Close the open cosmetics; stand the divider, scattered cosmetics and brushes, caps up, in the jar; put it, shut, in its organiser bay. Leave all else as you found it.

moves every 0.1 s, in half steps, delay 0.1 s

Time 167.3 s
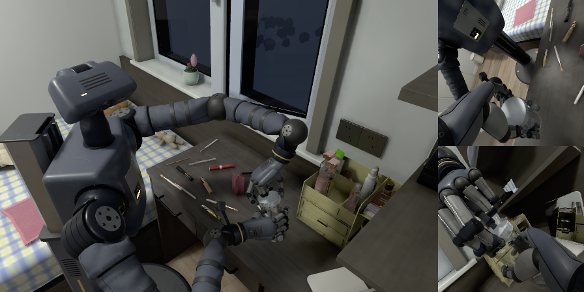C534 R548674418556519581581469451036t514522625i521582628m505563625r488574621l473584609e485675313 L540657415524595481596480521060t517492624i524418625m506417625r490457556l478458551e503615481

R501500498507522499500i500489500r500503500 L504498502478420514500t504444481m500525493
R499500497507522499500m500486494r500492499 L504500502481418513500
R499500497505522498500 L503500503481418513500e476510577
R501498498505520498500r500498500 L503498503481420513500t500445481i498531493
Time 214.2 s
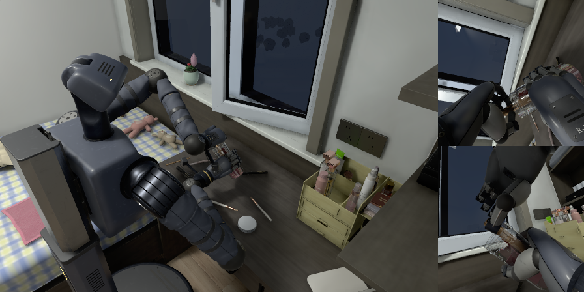C534 R512684502539528588574433489036t515521625i520581627m504564626r488576622l472583609e512696392 L497669502485573566421531448004t518467606i518441608m507455563r490457556l478459551e442606516

Rr500497499
Rr501492499 Lt500496498i501505498
Rr500496500 Lt500499499i500502499
Rr500504501 Lt500501500i500499500
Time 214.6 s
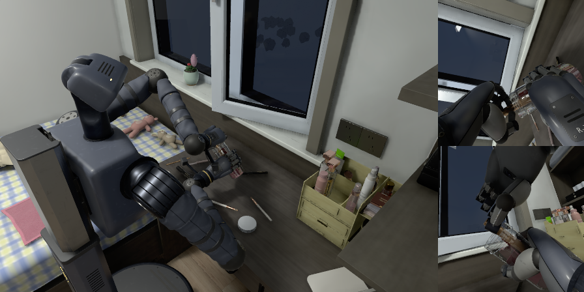C534 R512684502539528588574433489036t515521625i520581627m504564626r488575621l472583609e512696392 L497669502485573566421531448004t518467606i518441608m507455563r490457556l478459551e442606516

Rt500532492r500507501 Lt500503500i500498500
Rr500504500 Lt500504500i500497499
Rr500497499 Lt500505500i500495499m500500501
Rr500492499 Li499495499m500501505r500501502l500501504
